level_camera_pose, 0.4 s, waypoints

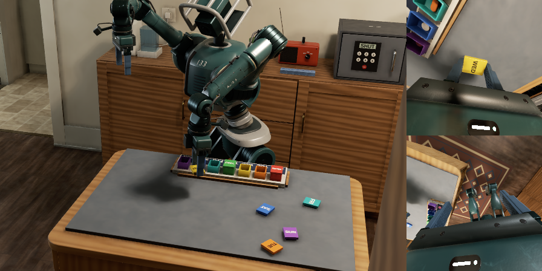R -272 609 1863, 0 100 0, -38 0 92, 110. L 4 801 1466, -2 100 -1, 27 0 -96, 47. Base. Camera 905, 1 43 90, 100 -3 0
R432652716500600500462500592110 L501700616498600499527500404047 B500500500

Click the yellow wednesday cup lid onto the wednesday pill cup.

L529701635498600500493500400037
